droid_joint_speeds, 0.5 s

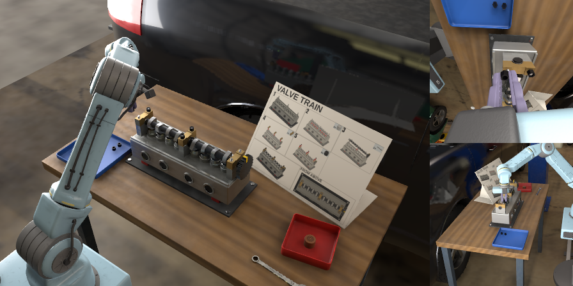R joints 5 39 47 87 -53 80 -80, 562 217 219, 0 -1 -100, 97 26 0, 12. Torso joints 493. Base. Camera -224 -666 1030, 63 44 -64, 57 -82 0

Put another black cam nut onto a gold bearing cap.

[0.11, 0.05, 0.09, 0.02, -0.08, -0.01, -0.46, 1.00, 0.000, 0.000, 0.000, 0.000]
